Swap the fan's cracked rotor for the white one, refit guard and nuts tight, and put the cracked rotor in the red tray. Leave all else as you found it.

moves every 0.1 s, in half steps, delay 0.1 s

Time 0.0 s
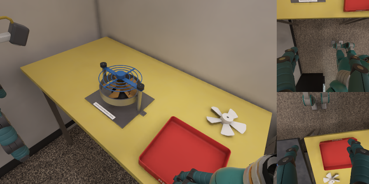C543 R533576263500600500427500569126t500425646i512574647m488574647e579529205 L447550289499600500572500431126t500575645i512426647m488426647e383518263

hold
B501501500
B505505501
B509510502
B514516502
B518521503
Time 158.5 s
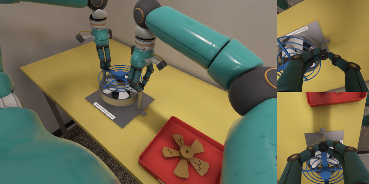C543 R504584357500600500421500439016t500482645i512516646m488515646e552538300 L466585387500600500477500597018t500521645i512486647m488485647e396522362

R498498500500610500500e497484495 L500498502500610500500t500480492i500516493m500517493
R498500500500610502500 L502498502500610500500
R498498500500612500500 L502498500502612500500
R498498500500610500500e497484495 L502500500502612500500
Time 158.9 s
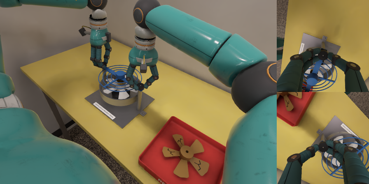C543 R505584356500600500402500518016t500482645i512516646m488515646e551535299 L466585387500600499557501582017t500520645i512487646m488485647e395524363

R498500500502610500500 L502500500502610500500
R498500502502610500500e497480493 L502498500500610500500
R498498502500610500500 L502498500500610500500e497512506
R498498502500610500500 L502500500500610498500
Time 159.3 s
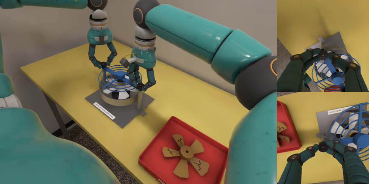C543 R504584356501600500447500585016t500482645i512516646m488515646e550531298 L466585387499600500599501513017t500520645i512487646m488485647e395525364

R498498502502612500500e497484493 L500498498500612498500
R500498502502610500500 L500498498502610500500
R500498502502610500500e493478493 L500500498502610500500
R500498502502610500500 L500500498500610500500
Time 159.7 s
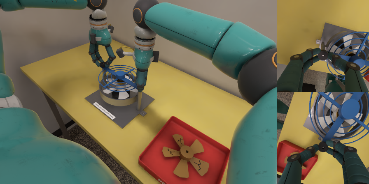C543 R504584356501600499528500596016t500482645i512516646m488515646e549528297 L466585387500600500576500435017t500520645i512487646m488485647e395527364

R500498502502610500500e491478493 L500498498500610500500t500483493i500514494m500516494
R500498502502610500500 L500498498500610500500t500481492i500516493m500517493
R500498502502612500500e489476492 L498500498500612500500
R500498502500610500500 L498500498502610500500
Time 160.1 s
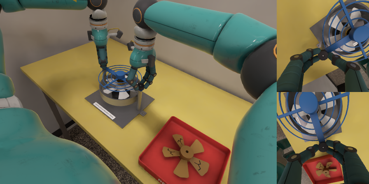C543 R504584356500600500590500544016t500482645i512516646m488515646e547523295 L466585387500600500503500400017t500520645i512487646m488485647e395528365

R500498502500610500500e485476492 L498500498502610502500
R502498500502610500500 L498500500500610502500
R502498500502604500500 L498498500500602502500
R502498500500564500500 L498498500500564500500
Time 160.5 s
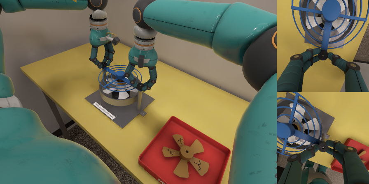C543 R504584356500600500593500463016t500482645i512516646m488515646e545519294 L467586387500600500428500430017t500520645i512487646m488485647e395528365

hold
R500498500500504500500
hold
hold
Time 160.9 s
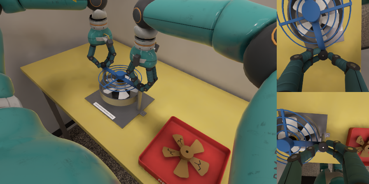C543 R504584356500600500584500446016t500482645i512516646m488515646e544518294 L467586387500600500416500445017t500520645i512487646m488485647e395528365

R500498500500496500500t500516493i500489496m500488495 L498498500500496500500t500486495i500512495m500513495
R500498498500492500500t500506498i500496499m500496499 L498498500500492500500t500495499i500504499m500505499
R500498498500480500500t500499500i500501500m500501500e498498500 L498500500500480500500t500501500i500499500m500499500e501506504
R500498500500462500500t500498500i500502500m500502500 L498500500500462502500t500502500i500498500m500498500
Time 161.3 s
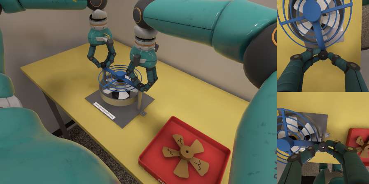C543 R504584356500600500587500450018t500481646i512516646m488516647e544518294 L467585387501600500419500442019t500521645i512486647m488484647e394529365

R500500500500434500500t500497500i500503500m500503500 L500500502500432500500t500503500i500497500m500497500
R500500500500408500500t500496500i500504500m500504500 L500500502500408500500t500504500i500496500m500497500
R500500500500396498500t500493500i500507500m500509500e509516505 L500500500498398500500t500506500i500490499m500492499
R500500500500396500500 L500500500498396500500t500503500i500489499
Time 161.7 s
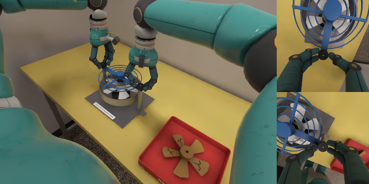C543 R504584356500600500600500494024t500478646i512519647m488519647e546521295 L466585387500600500453500412025t500524645i512483647m488481647e395528365

R500500500500394500500t500497500m500505500 L500500500500394498500t500501500i500493500
R500502500500394500500e509520507 L500500500500394500500i500498500
R500502500498394500500t500501500 L500500500500394500500
R498500500498396500500 L500500500500396500500i500501500
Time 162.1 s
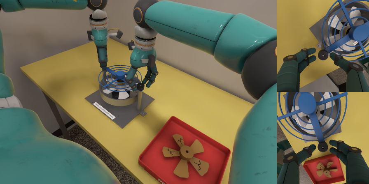C543 R504584356500600500567500574036t500473646i512525647m488526647e549526296 L466585387500600500540500408035t500527645i512474646m488474646e395527364

R500500500500396500500e507518505 L500500498498396498500
R500500500500394500500 L500500498498394498500
R500500500500396500500e506514503 L500500500500396500500e500500500
R500500500500396500500 L502500500500396500500
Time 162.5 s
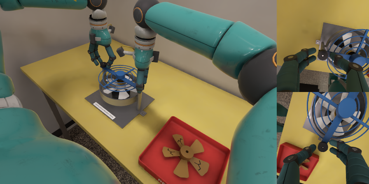C543 R504584356500600500493500600035t500474646i512525647m488526647e550530298 L466585387500600500594500465035t500527645i512474646m488474646e395526364

R502500500500394500500 L500500500498394500500
R500500500500394500500e503514505 L500498500498394500500
R500500500500394500500 L500500500500396500500
R498500500500394500500 L500500500500396500500
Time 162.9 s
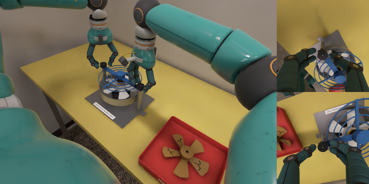C543 R504584356500600500424500565035t500474646i512525647m488526647e551534299 L466585387500600500591500542035t500527645i512474646m488474646e395525363

R500500500500394500500e501512504 L500500500500394500500
R500500500500394500500 L500500500498394500500
R500500500500394500500 L500500500498394500500e500496498
R500502500500396498500 L500500500500396500500
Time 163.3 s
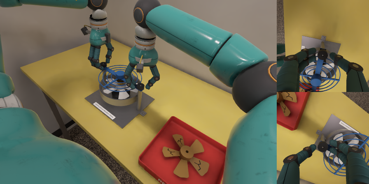C543 R504584356500600500400500490035t500474646i512525647m488526647e552537299 L466585387500600500533500594035t500527645i512474646m488474646e396523362

R500500500500396498500e502508500 L500500500500396500500
R498500500498394500500 L500500500500394500500
R500500500500394500500 L500500500500394498500
R500502500500396500500e502506500 L500500500498396498500
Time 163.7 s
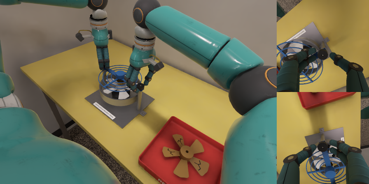C543 R504584356500600500430500428035t500474646i512525647m488526647e552539300 L466585387500600500464500593035t500527645i512474646m488474646e396521361

R500500500500396500500 L502500500498396500500
R500498500500402500500 L502498500500402500500
R502500500500438500500 L500498500500440500500
R500500500 L500500500500480500500
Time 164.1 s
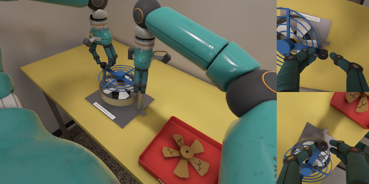C543 R504584356500600500500500400035t500474646i512525647m488526647e552541301 L466585387500600500409500541035t500527645i512474646m488474646e398518359

hold
hold
Rt500505500i500496500m500495500 Lt500496500i500504500m500503500
Rt500506500i500495500 Lm500504500
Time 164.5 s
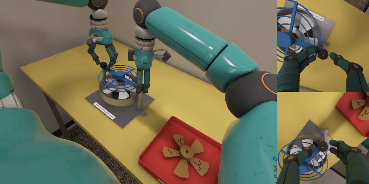C543 R504584356500600500509500400034t500474646i512525647m488525647e552541301 L467585387500600500406500533034t500526645i512475646m488475646e398517359

Rt500506500i500495500m500495500 Lt500496500i500504500m500504500
Rt500506500i500495500m500495500 Lt500496500i500504500m500504500
Rt500501500i500495500m500495500 Lt500496500i500504500m500504500
Ri500495500m500495500 L500500498t500501500i500504500m500504500
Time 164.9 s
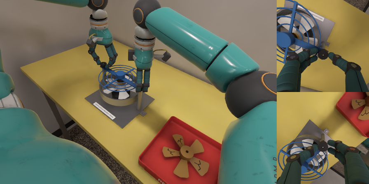C543 R504584357500600500509500400022t500479646i512519647m488519647e552541301 L466585388500600500406500533025t500522645i512480646m488479646e398517359

Ri500498500m500494500 L500500498i500504500m500504500
Ri500500499m500494500 Lt500501500i500504500m500504500
Ri500501500m500497500 Li500504500m500504500
Rt500514495i500490497m500492496 Li500504500m500504500
Rt500523490i500483494m500485493 Li500499500m500504500
Rt500517493i500488496m500489495 Li500499500m500501500
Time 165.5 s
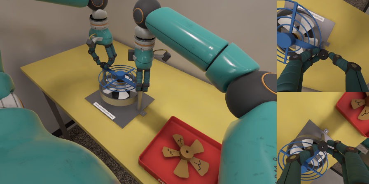C543 R504584356500600500509500400019t500480646i512517646m488514647e552541301 L467585387500600500406500533022t500524646i512484647m488485646e398517359

Rt500518492i500487495m500487494 Lt500488496i500509497m500507497
Rt500521491i500484494m500485494 Lt500477491i500518493m500516493
R502500500500506500500t500523490i500483493m500484493 L500500500500506500500t500478491i500518493
R502500500500534500500i500482493m500483493 L500500500500534500500t500479491i500518493m500516493
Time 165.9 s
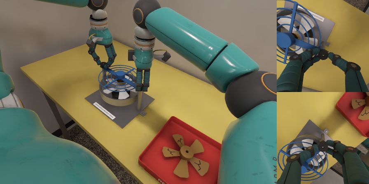C543 R504584356500600500509500400017t500481645i512516646m488514646e552541301 L466585387500600500406500533018t500521645i512485646m488486646e398517359

R500500500500566500500t500523489m500483492e501490496 L500500500500566500500
R500498500500588500500t500526487i500479491m500480491 L500500500500588500500
R502498498500598500500t500528486i500478490m500479490 L500500500500596500500
R502500498500600500500e500490498 L500500500502600500500
